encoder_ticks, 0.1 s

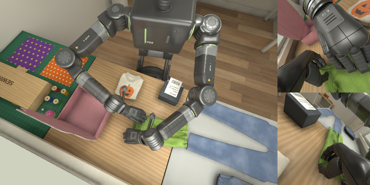R joints 87 38 -97 99 102 -41 -36, 467 -38 16, 1 9 -100, 9 99 9, 21, tips 16 32 123, 21 67 124, 4 69 124, -12 67 122, -27 69 109. L joints 78 8 -72 55 92 -67 -51, 577 -46 15, 1 4 -100, 0 100 4, 20, tips 16 -33 122, 21 -66 124, 4 -70 124, -13 -69 122, -27 -72 109. Torso joints 207. Base. Camera 613 -1 779, -36 -8 -93, -19 98 -1
3033,2482,947,3169,3213,1586,1644,21,16,32,123,21,67,124,4,69,124,-12,67,122,-27,69,109,2937,2137,1228,2672,3094,1285,1465,20,16,-33,122,21,-66,124,4,-70,124,-13,-69,122,-27,-72,109,207,0,0,2048

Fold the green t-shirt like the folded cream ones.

3029,2485,950,3170,3216,1589,1638,0,18,55,114,20,53,120,4,60,122,-12,64,122,-27,66,109,2936,2135,1229,2670,3094,1287,1464,0,19,-57,112,20,-52,120,4,-60,121,-13,-65,122,-27,-67,109,207,0,0,2048
